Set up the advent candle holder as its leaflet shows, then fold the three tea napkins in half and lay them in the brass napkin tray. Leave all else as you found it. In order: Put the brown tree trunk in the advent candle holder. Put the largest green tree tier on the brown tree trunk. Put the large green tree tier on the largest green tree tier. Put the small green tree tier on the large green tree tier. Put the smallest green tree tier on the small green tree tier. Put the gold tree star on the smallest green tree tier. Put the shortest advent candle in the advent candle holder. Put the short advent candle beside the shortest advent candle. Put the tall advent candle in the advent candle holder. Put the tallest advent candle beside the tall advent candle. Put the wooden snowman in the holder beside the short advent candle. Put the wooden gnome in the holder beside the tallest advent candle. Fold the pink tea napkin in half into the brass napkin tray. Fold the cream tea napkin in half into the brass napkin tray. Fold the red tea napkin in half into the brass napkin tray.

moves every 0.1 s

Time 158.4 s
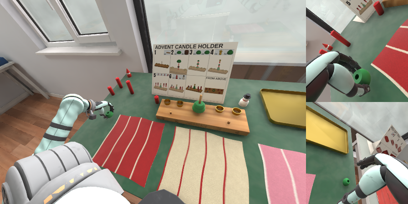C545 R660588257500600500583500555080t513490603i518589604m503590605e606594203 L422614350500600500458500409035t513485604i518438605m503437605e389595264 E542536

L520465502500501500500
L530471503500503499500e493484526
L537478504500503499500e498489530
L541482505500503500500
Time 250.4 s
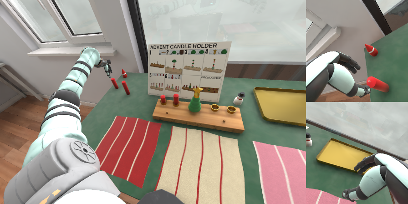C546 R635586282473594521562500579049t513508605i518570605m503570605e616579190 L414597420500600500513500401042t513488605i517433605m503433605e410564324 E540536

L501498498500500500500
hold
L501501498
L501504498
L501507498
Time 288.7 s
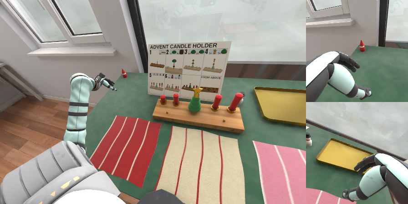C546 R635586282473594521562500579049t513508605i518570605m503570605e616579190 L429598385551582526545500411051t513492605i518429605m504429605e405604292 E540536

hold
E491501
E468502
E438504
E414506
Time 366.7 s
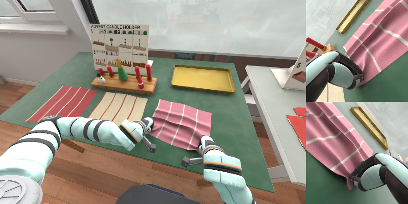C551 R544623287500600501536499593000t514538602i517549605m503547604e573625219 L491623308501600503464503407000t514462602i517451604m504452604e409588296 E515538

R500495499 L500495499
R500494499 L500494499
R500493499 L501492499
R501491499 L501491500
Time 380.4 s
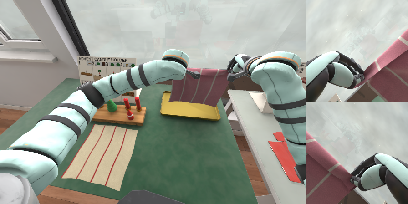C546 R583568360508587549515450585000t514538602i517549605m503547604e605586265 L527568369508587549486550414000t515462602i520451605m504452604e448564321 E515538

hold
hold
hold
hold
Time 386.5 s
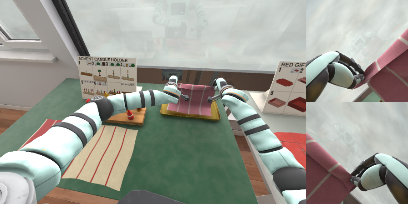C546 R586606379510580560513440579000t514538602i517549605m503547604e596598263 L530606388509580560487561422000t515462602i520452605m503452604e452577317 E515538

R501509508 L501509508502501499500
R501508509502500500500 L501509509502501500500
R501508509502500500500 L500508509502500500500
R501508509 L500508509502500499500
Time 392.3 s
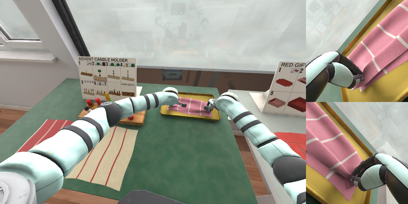C546 R584640363500600500519500598000t514538602i517549605m503547604e596592268 L528640375500600500480500402000t513462602i515452605m503453605e459581315 E515538

hold
hold
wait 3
R499497498
hold
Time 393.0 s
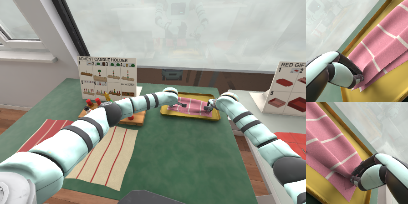C546 R584640363500600500519500598000t514538602i517549605m503547604e596592267 L528640375500600500480500402000t513462602i515452605m503453605e459581315 E515538

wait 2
R500499499t502516492i499485494m501495498 L499499499t502483491i501514494m501507497
Rt500505497i500492497m501499499 Lt501493497i501508497m501503498
R499499499t499491502i500502500m500506501 L499499499t500509501i502497500m500495500
R499499499t499489503m500505502 L499499499t499510502i502498500m500497500
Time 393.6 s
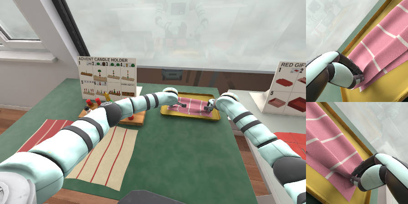C546 R584640363500600500519500598000t514538602i517549605m504547604e596592267 L528640375500600500480500402000t514462602i516451605m504452605e459581314 E515538

R499499499t499482503i500509501m500511502 Lt499517502i502492500m500491500
Rt500487502m500508501 Li501491501
Rt500492500m500505500 Lt500508500i500493500
Rt500498500 Lt500503500i500497500
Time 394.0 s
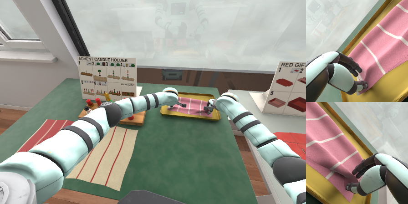C546 R584640363500600500519500598022t513522605i517556606m504557606e596592267 L528640375500600500480500402022t513478604i518444605m504444605e459581314 E515538

hold
Rt500499500i500501500m500501500 Lt500502500i500498500m500497500
Rt500497500i500503500m500503500 Lt500503500i500497500
hold
hold
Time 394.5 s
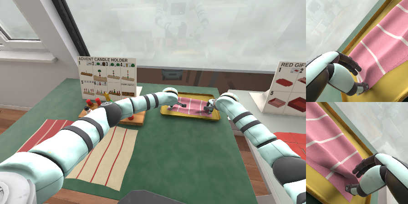C546 R584640363500600500519500598028t513519605i517560606m503560605e596592267 L528640375500600500480500402029t513481604i518440605m504440605e459581314 E515538

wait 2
Rt500498500i500501500m500502500 Lt500503500i500497500m500497500
Rt500497500i500503500m500503500
R499497499 L499497498
R499496499 L499496498
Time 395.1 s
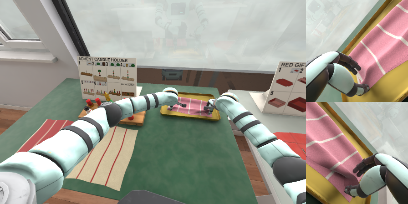C546 R584640363500600500519500598034t512516605i518563606m503563606e595592267 L528640375500600500480500402035t512484604i518437605m504437605e459581315 E515538

R500494499 L499495499
R500492498 L500492499
R499490498 L500490499
R499487499 L499487499
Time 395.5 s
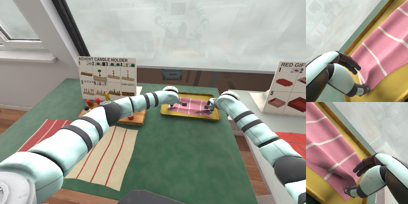C546 R584638363500600500519500598035t512515605i518563606m503563606e596592267 L528638375500600500480500402036t512485604i518436605m504437605e458580315 E515538

R499483499 L499484498e499491504
R499482499 L499482498
R500481499 L499481499
R500483499 L499483499
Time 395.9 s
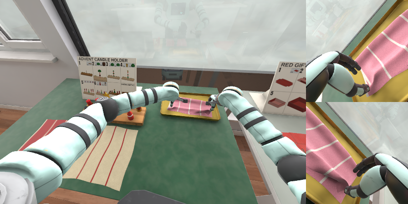C546 R584630363500600500519500598035t512515605i518563606m503563606e598590268 L528631375500600500480500402036t512485604i518436605m504437605e457577317 E515538

R499487499 L499487499
R499492499 L499492499
hold
hold
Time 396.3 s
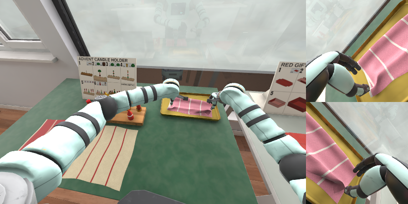C546 R584627363500600500519500598035t512515605i518563606m503563606e598589268 L528628375500600500480500402036t512485604i518436605m504437605e456575317 E515538

hold
R499499498502500500500
R499500498504500499500
R500501498507500498500
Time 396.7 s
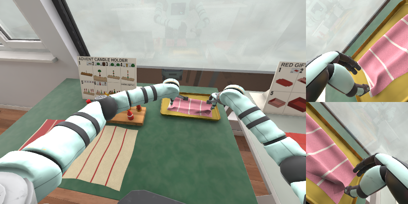C546 R584628363501600505519495598035t512515605i518563606m503563606e599590267 L528628375500600500480500402036t512485604i518436605m504437605e456575317 E515538

R500502498509500498500
R500502499511500498500
R500503499513500498500
R499504498514500497500
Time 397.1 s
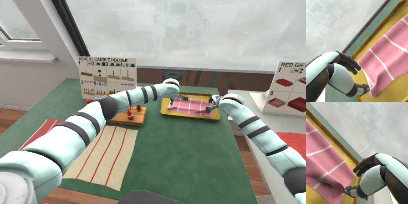C546 R584629364504597522519477596035t512515605i518564606m503563606e601595262 L528628375500600500480500402036t512485604i518436605m504437605e456575317 E515538

R499504498514500497500
R499505498514500498500e500512488
R499506499513500498500
R500508500508500498500
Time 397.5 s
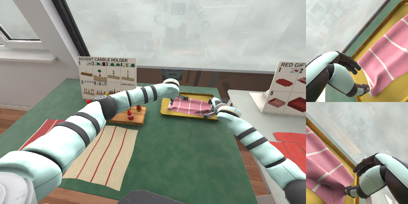C546 R584632364508591541518459589035t512515605i518564606m503563606e601601255 L528628375500600500480500402036t512485604i518436605m504437605e456575317 E515538

R500509501
R501508501
R500506501
R500506501
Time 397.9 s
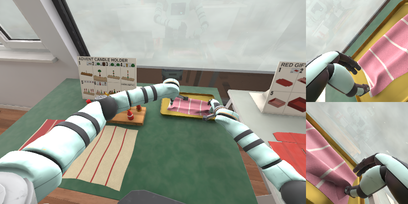C546 R585636365508591541518458589035t512515605i518564606m503563606e599602255 L528628375500600500480500402036t512485604i518436605m504437605e456575317 E515538

R500506501
R500506501
R500505501
R500504500
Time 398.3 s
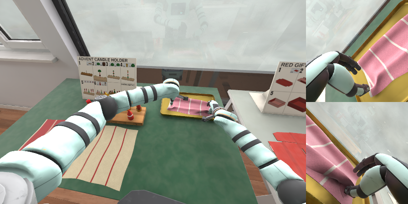C546 R585640366508591541518458589035t512515605i518564606m503563606e598603256 L528628375500600500480500402036t512485604i518436605m504437605e456575317 E515538

R500502499
hold
hold
R501500498t500498500
R502500496
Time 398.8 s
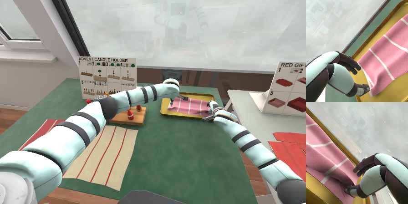C546 R585640366508591541518458589034t513517605i518564606m503563606e598603256 L528628375500600500480500402036t512485604i518436605m504437605e456575318 E515538

R503500494t500497500
R504500494t500496500
hold
Rt499495501
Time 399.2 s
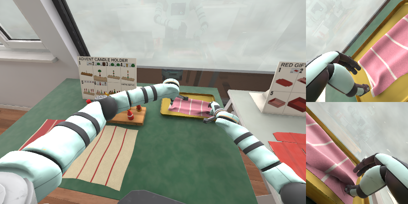C546 R586640364508591541518458589033t513517604i518564606m503563606e599603254 L528628375500600500480500402036t512485604i518436605m504437605e456575318 E515538

Rt499495501
Rt499494501
R500499499
R500497498t499493500
R500493497
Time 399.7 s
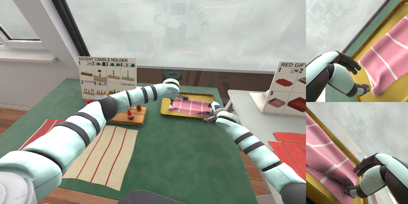C546 R587640364508591541518458589037t513514605i518564606m503563606e599603254 L528628375500600500480500402036t512485604i518436605m504437605e456575317 E515538

R499488497t499495500
R499485497t500501500
R499486497499500500500t500503500
R498488497497500501500t500504500
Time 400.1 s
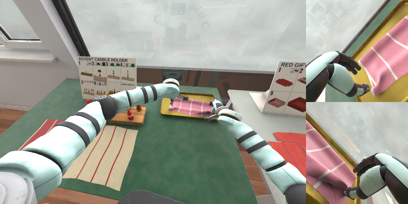C546 R586635363508591540518459590038t513513605i518564606m503563606e601602253 L528628375500600500480500402036t512485604i518436605m504437605e456575317 E515538

R497487498495500501500
R498484498493500501500e506486510
R498482498492500501500
R497482497493500502500
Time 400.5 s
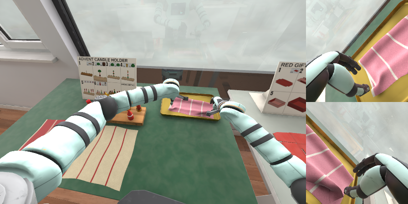C546 R586629362507595532519468593036t513514605i518564606m503563606e603598256 L528628375500600500480500402036t512485604i518436605m504437605e456575317 E515538

R497485497494500502500
R498488498496500501500
R499494499498500500500
hold
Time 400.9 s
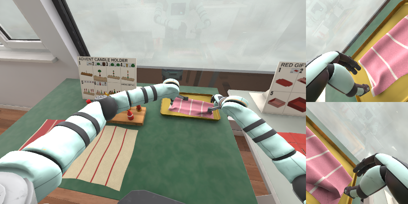C546 R585625361505597526519474595036t513515605i518564606m503563606e604595258 L528628375500600500480500402036t512485604i518436605m504437605e456575317 E515538

R499498499
hold
L499497498
R497496494498500500500 L498496494501500500500
R495494489496500501500i500501500m500501500 L496494489502500500500t500501500m500499500
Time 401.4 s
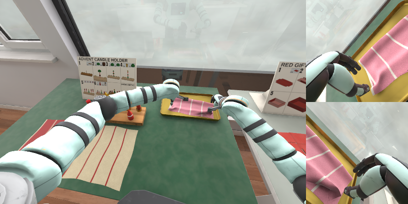C546 R584624360505597523519476595036t513515605i518564606m503563606e604595258 L527627373500600501480501402036t512485604i518436605m504437605e455575317 E515538

R492492483495501501500 L493490483503501499500
R489491478493501501500t500499500 L490488477504501499500i500499500
R485493472492501502500 L486490470505501499500m500499500
R481496467491501502500 L483493466505501499500e473504498
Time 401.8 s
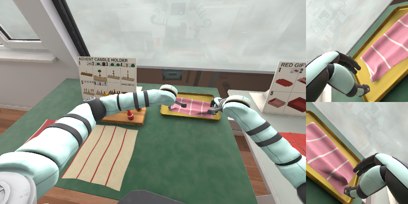C546 R579622349503599513521486597038t512514605i518564606m503564606e606596255 L523623363502600509479509403037t512485604i518436605m504436605e445577317 E515538

R480501466493501501500 L481498465e475504497
R479507466496501500500 L480504466498501501500e477507496
R479510466497501500500e499513486 L479510467e478508494
R479511467498501501500e498512486 L479512469497501501500
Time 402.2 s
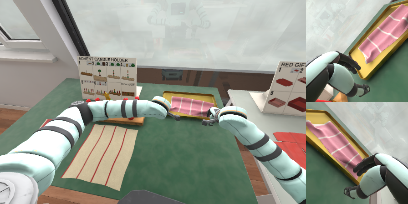C546 R570625334502600508523492597038t512514605i518564606m503564606e606601249 L514625348502600508477509403038t512486604i518435605m504435605e434580316 E515538

R478512467498501501500 L479512469497502501500
R478512467497501501500 L478513468497501501500
R478511467497502500500 L478512468497501501500
R479512468 L479512469
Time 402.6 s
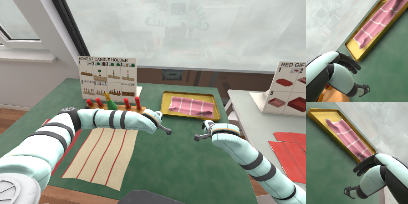C546 R560631320501600505525495597038t512514605i518564606m503564606e603608242 L504631334502600505475505403038t512486604i518435605m504435605e424584311 E515538

R482510472498501501500 L482511473498501501500
R485508477 L485509477498501501500
R489505483 L489507483e490501495
R492503487499500500500 L492504488
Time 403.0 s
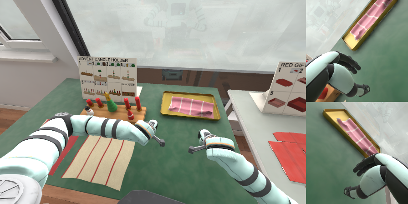C546 R554635311501600503526496597038t512514605i518564606m503564606e599613236 L499635326501600503474504403038t512486604i518435605m504435605e418586308 E515538

R496502493 L496501493499500500500
hold
hold
hold
hold
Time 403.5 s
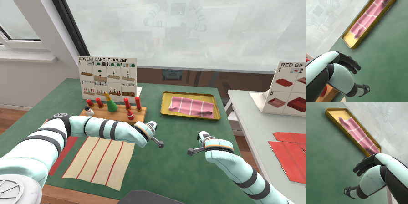C546 R554635310501600503526497597038t512514605i518564606m503564606e598614235 L498636325501600502474503403038t512486604i518435605m504435605e417586307 E515538

hold
hold
R500499499 L501499500
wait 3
B499502500
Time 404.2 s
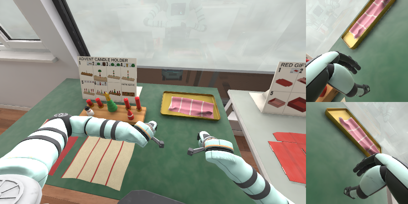C546 R554636310501600503526497597038t512514605i518564606m503564606e598614235 L498636325501600502474503403038t512486604i518435605m504435605e417586307 E515538

B495507501
B489515502
B482523504
B477531505
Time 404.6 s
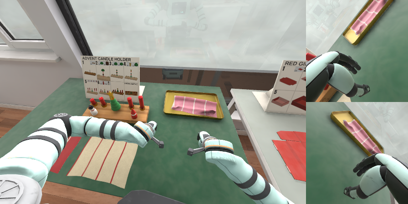C546 R553636309500600503526497597038t512514605i518564606m503564606e596614234 L497636324501600502474502403038t512486604i518435605m504435605e415586306 E515538

B472537506
B468542506
B465547507
B463550508
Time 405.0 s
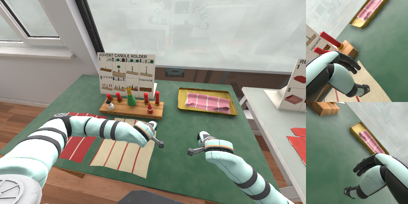C546 R553636310500600503526497597038t512514605i518564606m503564606e598614235 L498636325501600502474503403038t512486604i518435605m504435605e416586307 E515538

B461552508
B460553508
B461552508
B462551508
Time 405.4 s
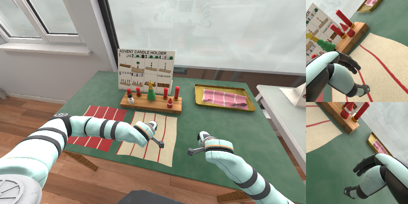C546 R554635310501600503526497597038t512514605i518564606m503564606e599614236 L498636325501600503474503403038t512486604i518435605m504435605e417586307 E515538

B464548508
B467544507
B471538506
B476532505
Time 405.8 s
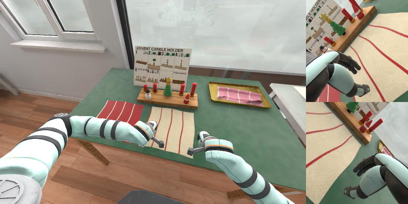C546 R554635310501600503526497597038t512514605i518564606m503564606e600614236 L499636325501600502474503403038t512486604i518435605m504435605e418586308 E515538

B481525504
B487518502
B493510501
hold
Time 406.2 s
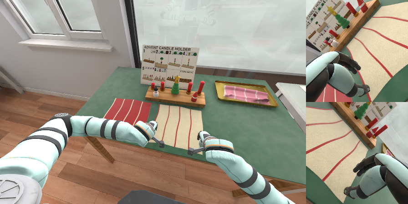C546 R555635310501600503526497597038t512514605i518564606m503564606e600614236 L499636326501600502474503403038t512486604i518435605m504435605e419586308 E515538

hold
hold
L499498498
hold
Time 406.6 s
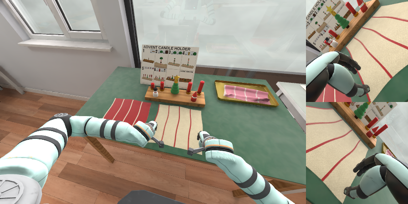C546 R554636310501600503526497597038t512514605i518564606m503564606e598614235 L498636325501600502474503403038t512486604i518435605m504435605e416586307 E515538

hold
hold
hold
R500502499 L500502499
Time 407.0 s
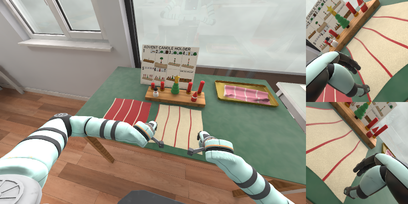C546 R554636310501600503526497597038t512514605i518564606m503564606e598614235 L498636325501600502474503403038t512486604i518435605m504435605e417586307 E515538

R500506499 L500506498501500500500
R500510499 L500509498
R500512499 L500511498
R500512500 L499511499
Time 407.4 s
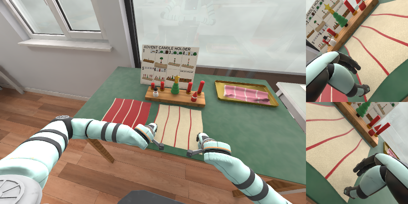C546 R554640310501600503526497597038t512514605i518564606m503564606e599614234 L498640325501600503474503403038t512486604i518435605m504435605e417589306 E515538

R500510499 L499509499
R500507499 L500506499
R500503499 L500503499
R500501499 L500501499
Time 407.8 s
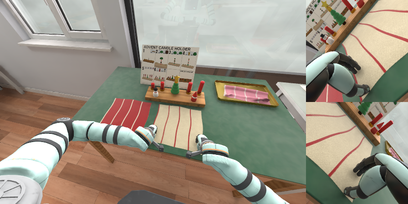C546 R554644310501600503526497597038t512514605i518564606m503564606e599615233 L498644325501600503474503403038t512486604i518435605m504435605e417590305 E515538

R500502499 L500501499
hold
hold
Lt501502500
Rt501503500i500497500m500498500 Lt501500500
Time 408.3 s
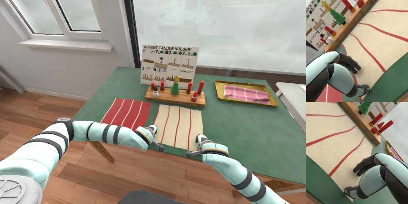C546 R554644310501600502526497597037t512514604i518564606m503564606e599615234 L498644325501600503474503403037t512485604i518435605m504435605e417590305 E515538

R500501499500500500500t501510499i500492499m500496499 Lt501493500i499504500m500502500
Rt501517497i500488498m500494499 Lt500499500i500501500
Rt502517496i500489497m500494498 Lt501494500i500504500
Rt500497500i500505500m500501500 Lt502484497i500509499m500505499
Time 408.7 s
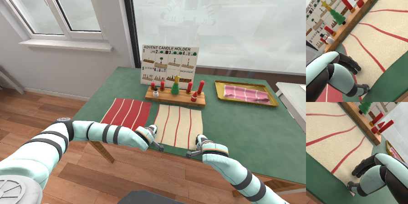C546 R554644310500600502526498597015t514528602i518553603m503559604e599615234 L498644325501600503474503403034t512484604i518438605m504437605e417590305 E515538

R500500500t500489502m500504501 Lt501496500i500502500m500501500
Rt499488503i500509502 Lt500502500i500498500
Rt499489502m500504501 Lt500508502i500495501
Rt499490502m500503501 Lt500509501
